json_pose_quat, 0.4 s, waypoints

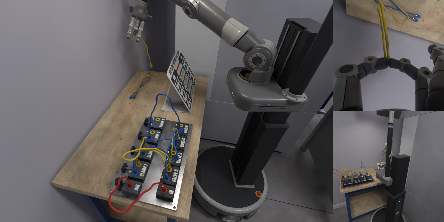R 722 -429 365, 36 16 -92, -12 99 12, 0, tips 0 -12 158, 30 95 176, 0 7 161, -30 94 176. Base. Camera 430 793 747, 6 -76 -65, -100 -6 -2
{"arm": {"position": [0.722, -0.429, 0.365], "rotation": [0.187, -0.048, 0.979, 0.071], "gripper": 0.000, "thumb": [0.000, -0.012, 0.158], "index": [0.030, 0.095, 0.176], "middle": [0.000, 0.007, 0.161], "ring": [-0.030, 0.094, 0.176]}, "base": [0.000, 0.000, 0.000]}

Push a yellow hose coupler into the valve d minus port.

{"arm": {"position": [0.722, -0.429, 0.364], "thumb": [0.000, -0.003, 0.153], "index": [0.030, 0.094, 0.176], "middle": [0.000, -0.006, 0.152], "ring": [-0.030, 0.093, 0.177]}}
